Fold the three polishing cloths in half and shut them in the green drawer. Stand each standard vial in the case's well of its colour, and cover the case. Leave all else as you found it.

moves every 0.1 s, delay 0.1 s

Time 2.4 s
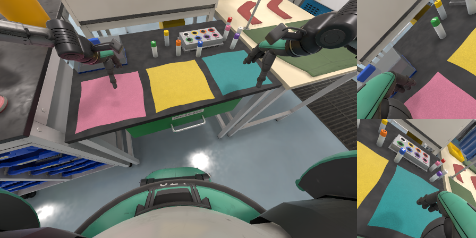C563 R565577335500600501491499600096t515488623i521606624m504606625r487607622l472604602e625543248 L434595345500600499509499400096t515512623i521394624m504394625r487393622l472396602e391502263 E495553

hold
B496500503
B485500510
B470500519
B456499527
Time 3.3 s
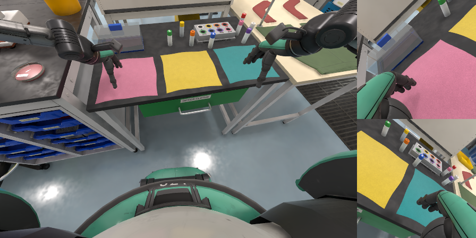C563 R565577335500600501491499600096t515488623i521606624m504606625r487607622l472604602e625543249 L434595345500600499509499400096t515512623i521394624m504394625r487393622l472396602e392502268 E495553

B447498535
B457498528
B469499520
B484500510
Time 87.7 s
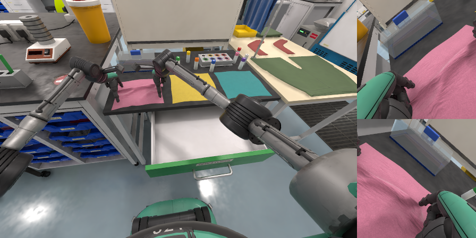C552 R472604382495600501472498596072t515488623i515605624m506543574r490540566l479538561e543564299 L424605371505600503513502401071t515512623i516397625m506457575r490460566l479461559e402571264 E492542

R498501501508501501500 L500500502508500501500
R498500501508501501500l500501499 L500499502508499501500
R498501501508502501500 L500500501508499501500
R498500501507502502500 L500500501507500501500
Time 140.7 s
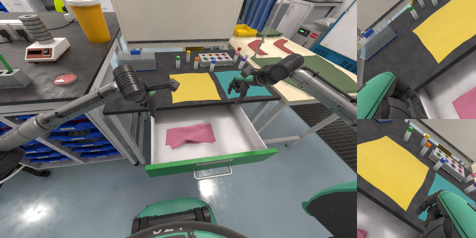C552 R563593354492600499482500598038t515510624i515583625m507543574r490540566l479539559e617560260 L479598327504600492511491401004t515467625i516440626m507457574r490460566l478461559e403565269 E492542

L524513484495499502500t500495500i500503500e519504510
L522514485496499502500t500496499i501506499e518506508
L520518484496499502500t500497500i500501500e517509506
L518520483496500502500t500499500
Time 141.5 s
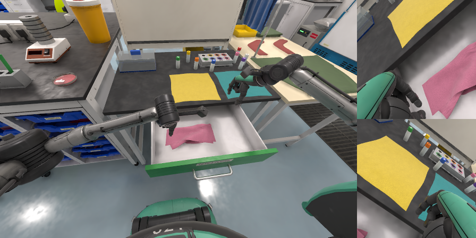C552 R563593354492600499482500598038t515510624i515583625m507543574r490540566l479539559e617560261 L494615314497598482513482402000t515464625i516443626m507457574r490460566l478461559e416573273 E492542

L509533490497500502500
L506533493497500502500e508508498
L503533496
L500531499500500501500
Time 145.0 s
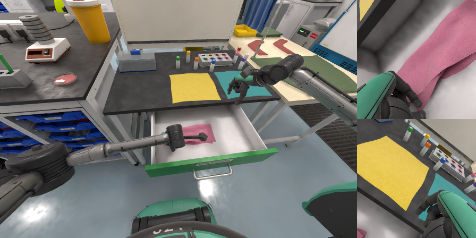C552 R563593355492600499482500598038t515510624i515583625m507543574r490540566l479539559e617560261 L493639310489597478513479403000t515464625i516443625m507456574r490460566l478461559e420580270 E492542

L493501500499501503500i499497501
L493501500499501504500
L492501500
L493501500500501503500
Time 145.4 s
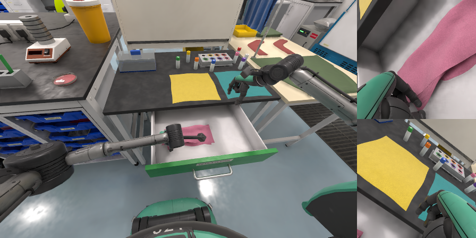C552 R563593355492600499482500598038t515510624i515583625m507543574r490540566l479539559e617560261 L490639310485596477512479403000t515464625i516443626m507456574r490460566l478461559e419579270 E492542

L493501500500501503500
L495501500499500503500
L495500500499500502500
hold
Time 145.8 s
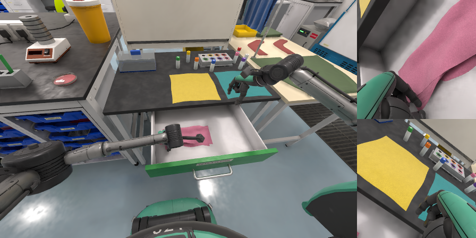C552 R563593355492600499482500598038t515510624i515583625m507543574r490540566l479539559e617560261 L489639310481595477512479403000t515464625i516443626m507456574r490460566l478461559e419579270 E492542

L498501500500500501500
hold
hold
L501493500
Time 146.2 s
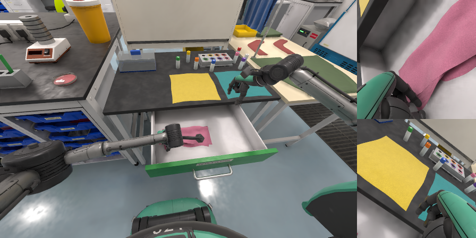C552 R563593355492600499482500598038t515510624i515583625m507543574r490540566l479539559e617560261 L488639310480595477512479403000t515464625i516442626m507456574r490460566l478461559e419578270 E492542

L501485500t500502500i499496500
L502475500t500508500i499492500
L502470500t500513499i499489499
L501469500503500498500t500517500i500485500
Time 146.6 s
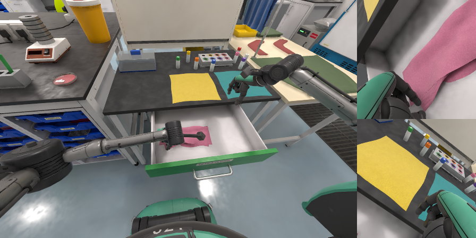C552 R563593354492600499482500598038t515510624i515583625m507543574r490540566l479539559e617560260 L488631310480595477513479403006t515468625i515437626m507456574r490460566l478461559e419576272 E492542

L499470501506500497500t500518500i500484500
L497471503509499496500t500518500i500483500e489490501
L496472506510499495500t500515500i500486500e488490501
L495474508511499495500e487491499
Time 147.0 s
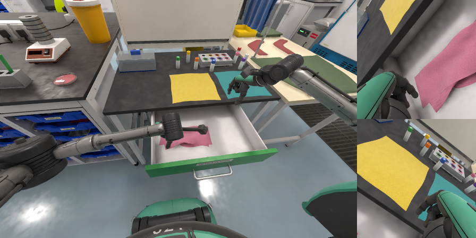C552 R563593355492600499482500598038t515510624i515583625m507543574r490540566l479539559e617560260 L488619312485598486512488401037t515489625i515417626m507456574r490460566l478461559e415573272 E492542

L494476509511499495500
L493476510511499496500
L491477510511500496500
L487478512512501497500
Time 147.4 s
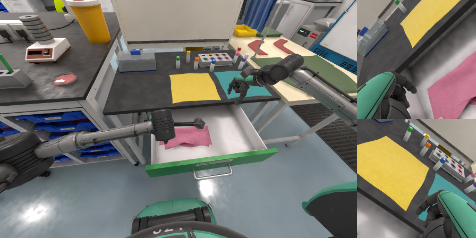C552 R563593354492600499482500598038t515510624i515583625m507543574r490540566l479539559e617560260 L485608317493600504513505401047t515496625i515411626m506456574r490460566l478461559e409570271 E492542

L484479513512501497500
L480480515511501497500
L478480517511501497500
L475481518512501497500e475487485
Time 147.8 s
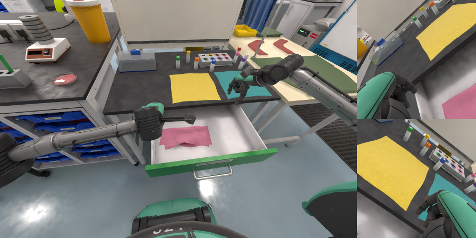C552 R563593354492600499482500598038t515510624i515583625m507543574r490540566l479539559e617560260 L478599324497598520512521403047t515496625i515411626m506456574r490460566l478461559e400566266 E492542

L474483518511500497500e476487484
L478487515509500498500
L483491512507500499500
L491496507
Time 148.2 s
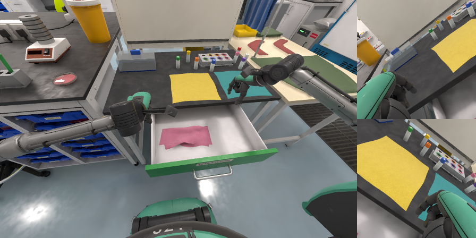C552 R563593354492600499482500598038t515510624i515583625m507543574r490540566l479539559e617560260 L469594330500595532513532406047t515496625i515411626m506456574r490460566l478461559e392562260 E492542

hold
L500500500
hold
R499500499t500503500i500497500 Lt500498500i500501500
R497501496499499501500t500509500i500491500 L504501497498500500500t500493500i500506500
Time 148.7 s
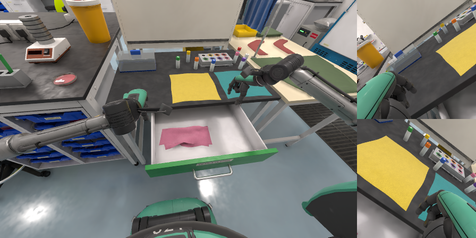C552 R563593354492600499482500598038t515510624i515583625m507543574r490540566l479539559e617560260 L468593331500594534513534407047t515496625i515411626m506456574r490460566l478461559e391562259 E492542

R494504491498499502500t500512500i500488500 L508502494496500500500t500489500i500510500
R491507486498499502500t500511500i500488500 L512504492494500501500t500490500i500510500
R488510482497498502500t500510500i500488500 L514506490492500502500t500490500i500510500
R487511481497498503500t500509500i500488500 L515509489491500502500t500491500i500512500
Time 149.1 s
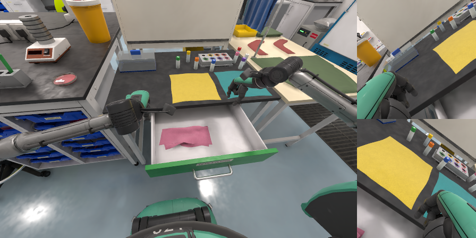C552 R560595350490599496480502598020t515522624i515570625m507543574r490540566l479539559e619559258 L471595329499596528512528405032t515486625i515421626m506456574r490460566l478461559e395563263 E492542

R486513481496498503500t500510500i500489500 L515510488490500501500t500491500i500513500
R486514482496498503500t500510500i500494500 L515512488490499501500t500491500i500514500
R487514482496497503500t500501499 L514513489490499502500t500489500i500510500
R487514483496497504500t501505498i502492498m500500499r500500499l500501499 L513515490490500502500t500489500i501508500e514503510
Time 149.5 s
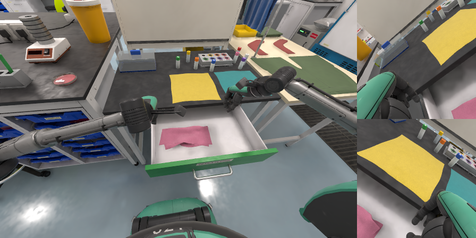C552 R553602341485598490476507597003t515533624i516559626m507543574r490540566l479539559e620558256 L478600323497599513513513402011t515473625i515438626m507457574r490460566l478461559e401566267 E492542

R487515484496498504500t500503500i500498500m500500501r500501500l500501500 L512515490490500502500t500498499i501505499
R486515484497498503500t501505499i501495498m499500500r500500499 L511515490490500501500t501494498i502510497m500500499r500499499l501500499
R486516484497498503500t501509498i501492497m500500497r500500497l500500498 L511516490490500501500t500496500i500501500m499500500r500499500l501500500
R486517484496498504500t500500501i500502501m500501500r500500501l500500501 L510518490491500502500t500495499i500504499
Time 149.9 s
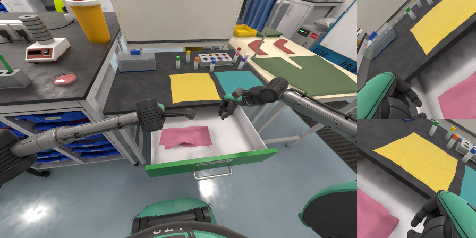C552 R548607335482597485473510596000t516537623i517554624m506543574r490540565l479540559e620560254 L482606319495600500513501401001t515467624i517446624m507457574r490460566l479461559e406568270 E492542

R485518484496498504500t500501500i500499500r500500501l500499500 L510520489492500503500t501492498i501507498m500500497r500500498l500499498
R485519485496498504500t499497502i499505502m500500502l500500502 L510522489493500503500t500499500i500498500m500500501r500501500l500500501
R485519486496498504500t499498501 L510524489493500503500i499495501l500500501
R487521488496498503500 L508526490493501504500m500500502r500500501
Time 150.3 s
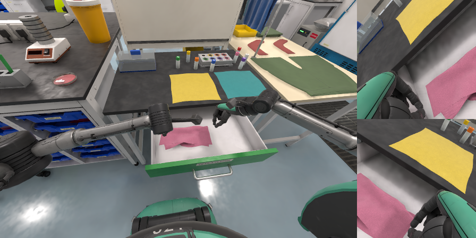C552 R542615329477595479470514594000t515537624i516555625m506544574r490540566l478539559e619563253 L486615314491599489513490401000t516462623i517447624m506457573r490460565l479461559e412572272 E492542

R490521490497498503500 L507527492492501504500e512507502
R493523494498498503500i500501500 L505528495494500503500e509506501
R497524497498499502500 L503527498496500501500
R499524499 L501527499
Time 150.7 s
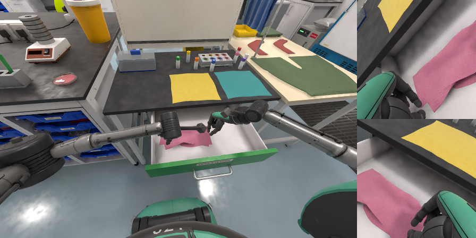C552 R538624325473593474466516593000t515536625i516557626m506543574r490540566l478539560e617568252 L489626310486597479513481403000t515463624i516443625m506456575r490460566l479461560e416575272 E492542

R500524499 L500525500499500500500
R500520500 L500521500
R500516500 L500515500
R500508500 L500509500
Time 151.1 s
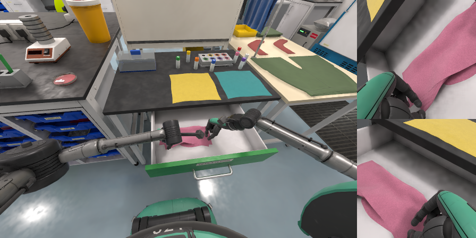C552 R538634325473592473466517593000t515536625i516557626m506543574r490540566l478539560e615572251 L489636310486596478513479403000t515463624i516443625m506456575r490460566l479461560e418578270 E492542

L499503500
hold
R500500500
hold
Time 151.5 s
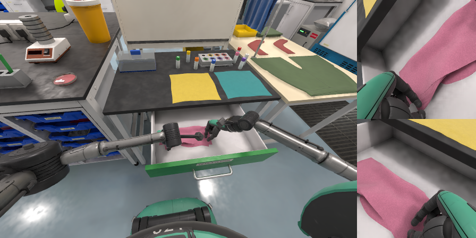C552 R538635325473593473466517593000t515536625i516557626m506543574r490540566l478539560e614573251 L489637310486596478513480403000t515463624i516443625m506456575r490460566l479461560e418578270 E492542

hold
hold
L500499501
hold
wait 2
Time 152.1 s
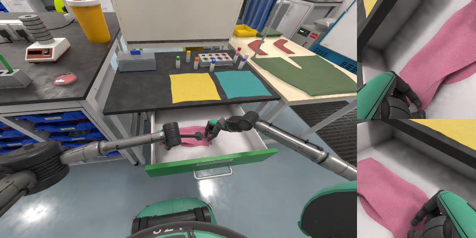C552 R538635325473593473466517593000t515536625i516557626m506543574r490540566l478539560e614573251 L489637311486596478513480403000t515463624i516443625m506456575r490460566l479461560e418578270 E492542

hold
R500501499 L499501499
R499502499 L499502499
R499502499 L499502499
R499502499 L500502499
L500502499
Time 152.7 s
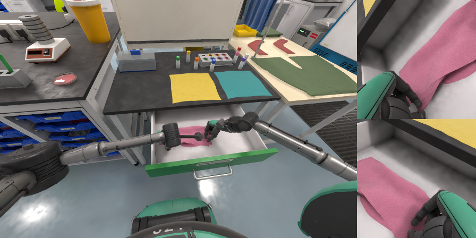C552 R538636325473593473466517593000t515536625i516557626m506543574r490540566l478539560e614573251 L489638310486596478513480403000t515463624i516443625m506456575r490460566l479461560e417578269 E492542

R499502499 L500502499
R499502499 L500502500
R499502499 L499502500
R499502499 L499502499
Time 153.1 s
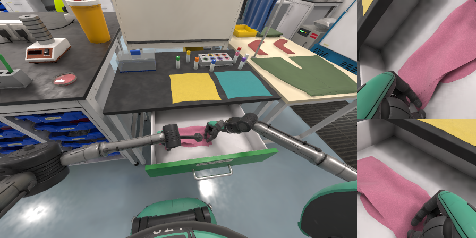C552 R538637324473593473466517593000t515536625i516557626m506543574r490540566l478539560e614574251 L489639310486597478513480403000t515463624i516444625m506456575r490460566l479461560e417579269 E492542

R499502499
R500502499 L500502499i500498501
R500502499
R500503499
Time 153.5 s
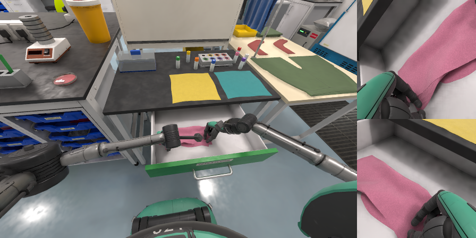C552 R537638324473593474466517593000t515536625i516557626m506543574r490540566l478539560e614574251 L489639310486597478513480403000t515463624i516444625m506457574r490460566l479461560e417579269 E492542

Li500497501
Li499497501
Li499496501
hold
R500502499i499502500
Li499495501
R501502500
R503502500i499503501 L500501500
R505502500
